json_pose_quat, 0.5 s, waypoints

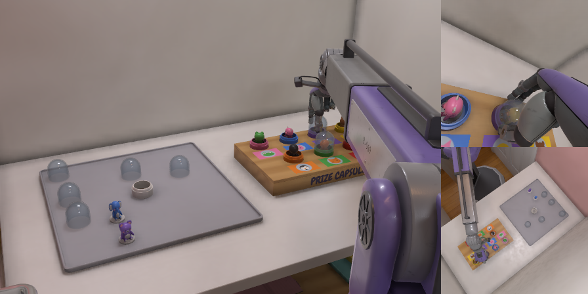R 448 -770 78, 0 0 -100, 48 -88 0, 43, tips 15 14 123, 24 70 123, 7 74 124, -8 29 64, -17 31 57. Base. Camera 60 447 605, 44 -78 -43, -87 -49 0
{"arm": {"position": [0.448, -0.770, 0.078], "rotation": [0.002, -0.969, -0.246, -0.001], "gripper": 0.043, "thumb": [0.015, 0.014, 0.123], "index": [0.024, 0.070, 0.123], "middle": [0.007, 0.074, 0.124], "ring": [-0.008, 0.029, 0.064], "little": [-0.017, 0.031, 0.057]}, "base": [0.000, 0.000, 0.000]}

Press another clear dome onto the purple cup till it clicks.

{"arm": {"position": [0.448, -0.770, 0.075], "rotation": [0.002, -0.976, -0.218, -0.001], "gripper": 0.050, "thumb": [0.015, 0.009, 0.122], "index": [0.025, 0.076, 0.123], "middle": [0.007, 0.080, 0.124], "ring": [-0.007, 0.029, 0.065], "little": [-0.016, 0.031, 0.058]}}
